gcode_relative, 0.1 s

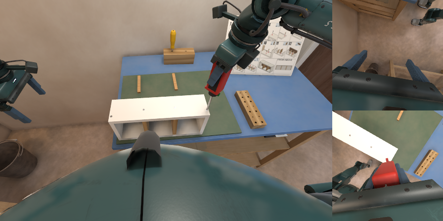R 412 -184 1117, 16 13 -98, 64 -77 1, 42. L 455 403 1010, 1 -1 -100, -100 2 -1, 110. Base. Head -6 54. Camera 100 -7 1404, 59 -6 -81, -10 -99 0

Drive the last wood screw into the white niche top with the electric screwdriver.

T1 G91 G1 X0.0 Y-0.2 Z10.5 A0.0 B0.0 C0.0 S31.8
